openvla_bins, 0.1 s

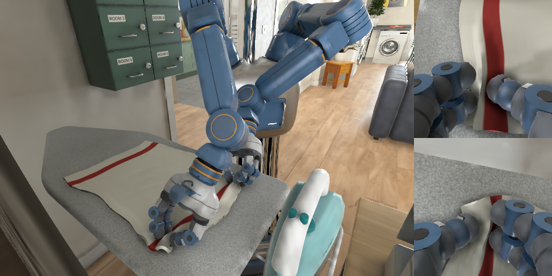R -67 177 424, -49 87 2, -79 -46 40, 8, tips 0 -14 113, 15 15 116, -14 17 116. L 72 97 568, -23 93 -30, -77 1 63, 8, tips 0 15 114, 15 -15 115, -14 -16 116. Camera 1254, -4 -89 -46

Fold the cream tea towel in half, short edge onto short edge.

128 128 128 131 126 131 0 128 128 128 128 128 128 128 128 128 128 128 128 125 130 125 0 128 128 128 128 128 128 128 128 128
